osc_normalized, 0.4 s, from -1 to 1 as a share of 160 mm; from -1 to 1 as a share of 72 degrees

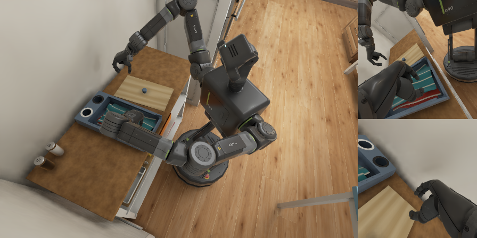R 397 -496 122, 0 1 -100, 79 -62 0, 46, tips 15 16 125, 24 77 125, 7 78 125, -10 40 66, -21 39 60. L 480 -94 143, -1 1 -100, 75 66 0, 13, tips 15 -27 124, 15 -67 126, 7 -44 75, -10 -40 66, -22 -39 59. Base. Camera 565 285 834, -34 -41 -85, -85 51 9

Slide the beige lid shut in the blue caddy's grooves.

[0.003, -0.014, -0.008, 0.002, 0.000, 0.000, 0.03, 0.000, 0.000, 0.000, 0.000, 0.000, 0.000, 0.000, 0.000, 0.000, 0.000, 0.000, 0.000, 0.000, 0.000, 0.000, 0.006, -0.015, -0.004, 0.002, 0.000, 0.000, 0.73, 0.000, 0.000, 0.000, 0.000, 0.000, 0.000, 0.000, 0.000, 0.000, 0.000, 0.000, 0.000, 0.000, 0.000, 0.000, -0.018, 0.140, -0.015]
